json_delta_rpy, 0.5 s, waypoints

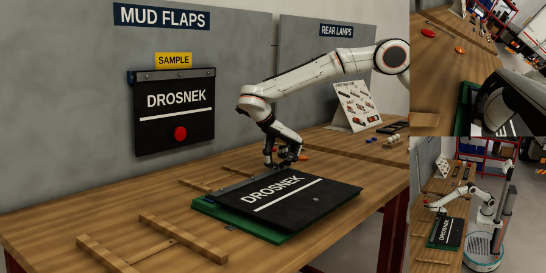R 590 234 44, 1 0 -100, -38 -92 0, 0, tips 24 52 156, 26 79 158, 9 64 89, -14 61 80, -31 59 73. Base. Camera -100 1319 460, 68 -70 -23, -71 -70 1

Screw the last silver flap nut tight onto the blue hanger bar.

{"arm": {"position": {"x": 0.1, "y": -0.7, "z": -2.0}, "rotation": {"roll": 0.1, "pitch": 0.1, "yaw": -4.5}, "thumb": {"thumb_x": 6.7, "thumb_y": 32.9, "thumb_z": -21.1}, "index": {"index_x": 6.0, "index_y": -28.0, "index_z": -20.0}, "middle": {"middle_x": 0.0, "middle_y": 0.0, "middle_z": -0.1}, "ring": {"ring_x": -0.2, "ring_y": 0.3, "ring_z": -0.4}, "little": {"little_x": 0.6, "little_y": 0.0, "little_z": 0.0}}, "base": {"forward": 0.1, "left": 0.1, "turn_left": 0.0}}
